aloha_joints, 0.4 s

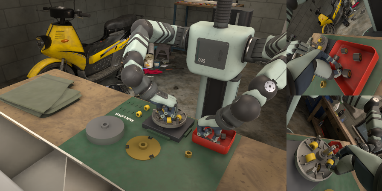R joints 110 6 47 54 -1 -75 -99, 539 20 66, -8 14 -99, -48 86 16, 6, tips 13 26 104, 13 52 105, 6 38 52, -8 35 48. L joints 124 26 29 80 5 -60 -109, 523 156 26, 0 -1 -100, 26 96 -1, 8, tips 12 -24 104, 13 -53 105, 5 -37 54, -9 -35 49. Torso joints 630. Base. Camera 1122 312 519, -72 -49 -49, -57 82 1
[2.162, 0.461, 0.506, 1.403, 0.084, -1.050, -1.908, 0.10, 0.012, -0.024, 0.104, 0.013, -0.053, 0.105, 0.005, -0.037, 0.054, -0.009, -0.035, 0.049, 1.919, 0.101, 0.815, 0.935, -0.016, -1.312, -1.735, 0.08, 0.013, 0.026, 0.104, 0.013, 0.052, 0.105, 0.006, 0.038, 0.052, -0.008, 0.035, 0.048, 0.630, 0.000, 0.000, 0.000]

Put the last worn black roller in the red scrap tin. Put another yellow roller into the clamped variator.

[2.197, 0.463, 0.509, 1.403, 0.090, -1.079, -1.892, 0.16, 0.013, -0.021, 0.104, 0.012, -0.058, 0.105, 0.005, -0.036, 0.061, -0.009, -0.034, 0.054, 1.922, 0.098, 0.816, 0.928, -0.018, -1.326, -1.735, 0.13, 0.013, 0.023, 0.104, 0.013, 0.055, 0.105, 0.006, 0.038, 0.053, -0.008, 0.035, 0.048, 0.630, 0.000, 0.000, 0.000]
